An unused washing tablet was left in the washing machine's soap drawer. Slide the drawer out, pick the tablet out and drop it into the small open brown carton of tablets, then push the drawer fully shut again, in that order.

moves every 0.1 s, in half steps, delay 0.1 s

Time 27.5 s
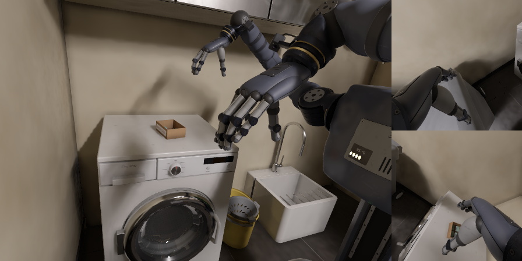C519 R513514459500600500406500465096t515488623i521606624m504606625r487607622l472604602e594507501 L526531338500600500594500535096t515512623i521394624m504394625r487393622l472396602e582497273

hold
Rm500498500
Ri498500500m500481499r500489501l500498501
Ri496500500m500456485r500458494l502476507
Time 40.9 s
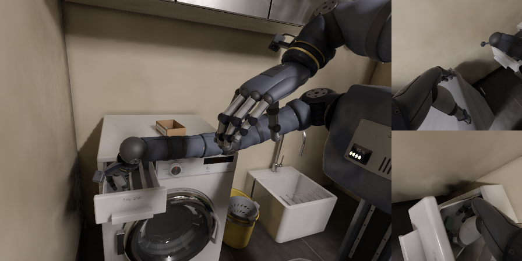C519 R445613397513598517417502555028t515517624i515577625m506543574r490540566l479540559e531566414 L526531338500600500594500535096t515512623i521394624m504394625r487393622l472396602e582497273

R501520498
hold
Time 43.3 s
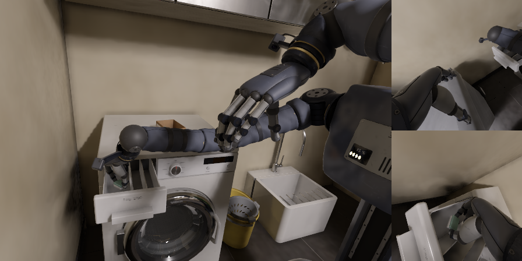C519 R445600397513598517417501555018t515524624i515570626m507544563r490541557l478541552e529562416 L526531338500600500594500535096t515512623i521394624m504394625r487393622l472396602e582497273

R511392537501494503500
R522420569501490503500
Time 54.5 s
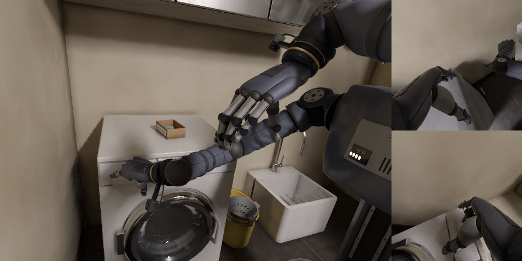C519 R453601393466580549410457509071t515488623i515605624m507543574r490540566l479539559e540580432 L526531338500600500594500535096t515512623i521394624m504394625r487393622l472396602e582497273

hold
hold
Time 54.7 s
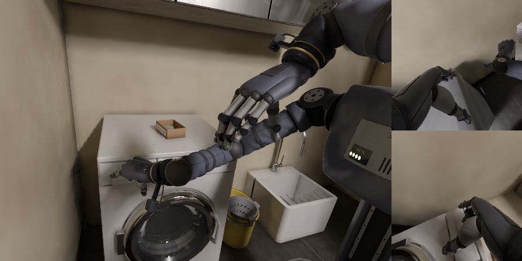C519 R453601393466580549410457509071t515488623i515605624m507543574r490540566l479539559e540580432 L526531338500600500594500535096t515512623i521394624m504394625r487393622l472396602e582497273

hold
hold
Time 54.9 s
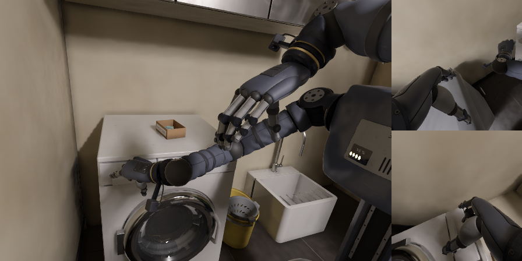C519 R453601393466580549410457509071t515488623i515605624m507543574r490540566l479539559e540580432 L526531338500600500594500535096t515512623i521394624m504394625r487393622l472396602e582497273

hold
hold
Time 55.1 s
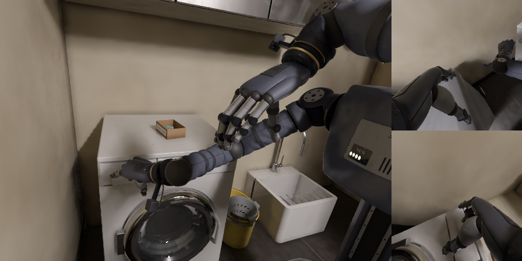C519 R453601393466580549410457509071t515488623i515605624m507543574r490540566l479539559e540580432 L526531338500600500594500535096t515512623i521394624m504394625r487393622l472396602e582497273

hold
hold
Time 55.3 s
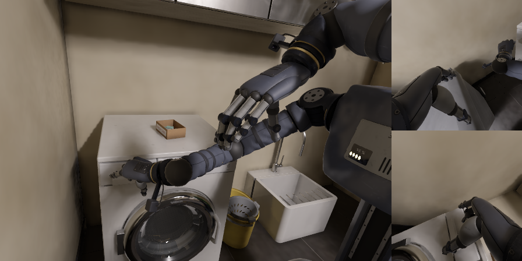C519 R453601393466580549410457509071t515488623i515605624m507543574r490540566l479539559e540580432 L526531338500600500594500535096t515512623i521394624m504394625r487393622l472396602e582497273

hold
hold
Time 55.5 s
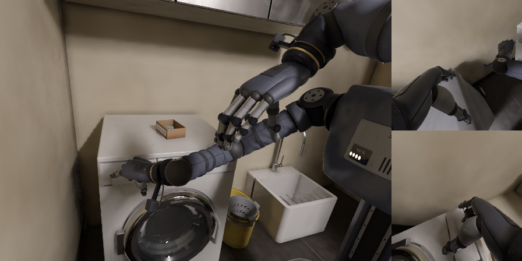C519 R453601393466580549410457509071t515488623i515605624m507543574r490540566l479539559e540580432 L526531338500600500594500535096t515512623i521394624m504394625r487393622l472396602e582497273

hold
hold
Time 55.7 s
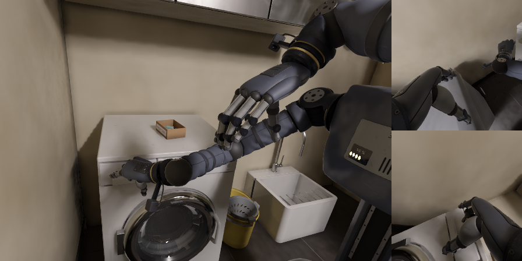C519 R453601393466580549410457509071t515488623i515605624m507543574r490540566l479539559e540580432 L526531338500600500594500535096t515512623i521394624m504394625r487393622l472396602e582497273

hold
hold
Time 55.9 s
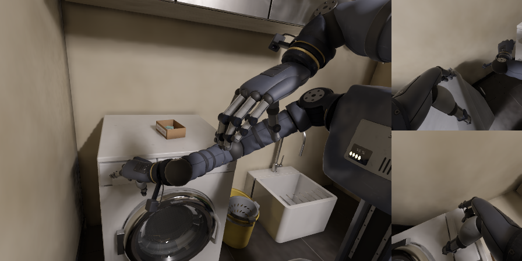C519 R453601393466580549410457509071t515488623i515605624m507543574r490540566l479539559e540580432 L526531338500600500594500535096t515512623i521394624m504394625r487393622l472396602e582497273

hold
hold
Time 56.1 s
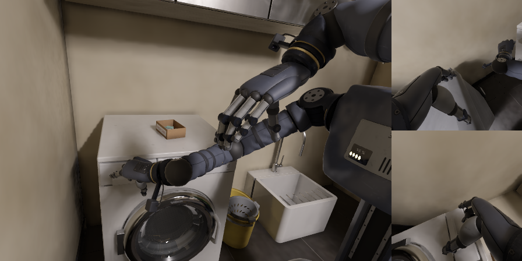C519 R453601393466580549410457509071t515488623i515605624m507543574r490540566l479539559e540580432 L526531338500600500594500535096t515512623i521394624m504394625r487393622l472396602e582497273

hold
hold
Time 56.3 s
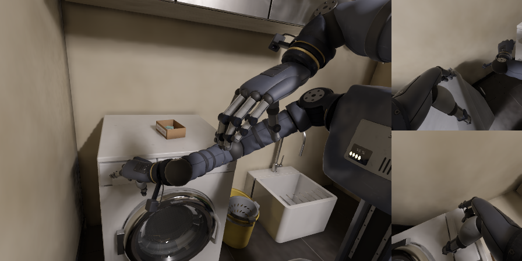C519 R453601393466580549410457509071t515488623i515605624m507543574r490540566l479539559e540580432 L526531338500600500594500535096t515512623i521394624m504394625r487393622l472396602e582497273

hold
hold
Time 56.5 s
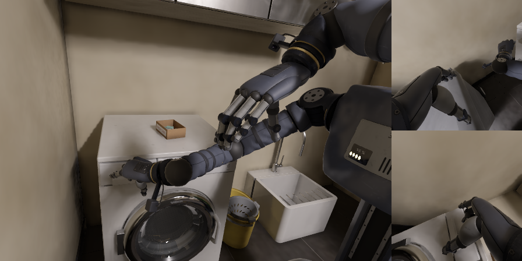C519 R453601393466580549410457509071t515488623i515605624m507543574r490540566l479539559e540580432 L526531338500600500594500535096t515512623i521394624m504394625r487393622l472396602e582497273

hold
hold
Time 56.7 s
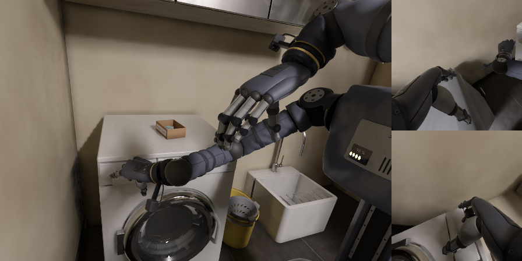C519 R453601393466580549410457509071t515488623i515605624m507543574r490540566l479539559e540580432 L526531338500600500594500535096t515512623i521394624m504394625r487393622l472396602e582497273

hold
hold
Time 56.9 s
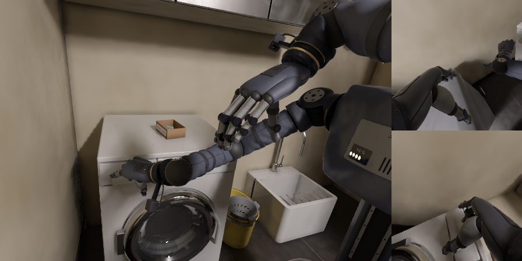C519 R453601393466580549410457509071t515488623i515605624m507543574r490540566l479539559e540580432 L526531338500600500594500535096t515512623i521394624m504394625r487393622l472396602e582497273

hold
hold
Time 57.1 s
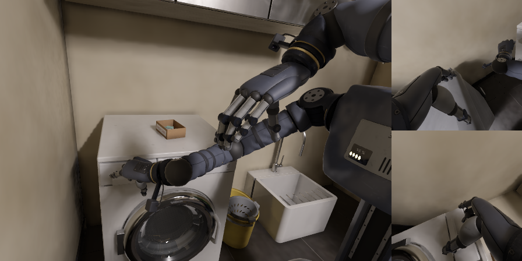C519 R453601393466580549410457509071t515488623i515605624m507543574r490540566l479539559e540580432 L526531338500600500594500535096t515512623i521394624m504394625r487393622l472396602e582497273

hold
hold
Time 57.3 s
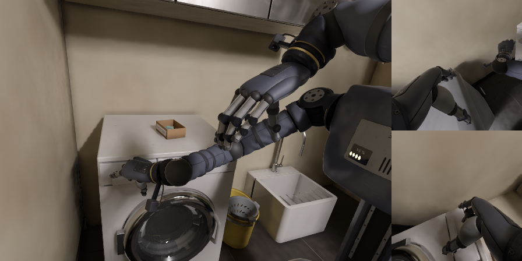C519 R453601393466580549410457509071t515488623i515605624m507543574r490540566l479539559e540580432 L526531338500600500594500535096t515512623i521394624m504394625r487393622l472396602e582497273

hold
hold
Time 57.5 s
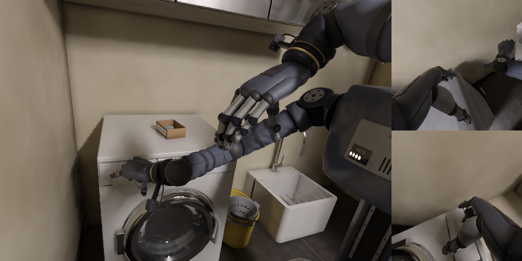C519 R453601393466580549410457509071t515488623i515605624m507543574r490540566l479539559e540580432 L526531338500600500594500535096t515512623i521394624m504394625r487393622l472396602e582497273

hold
hold
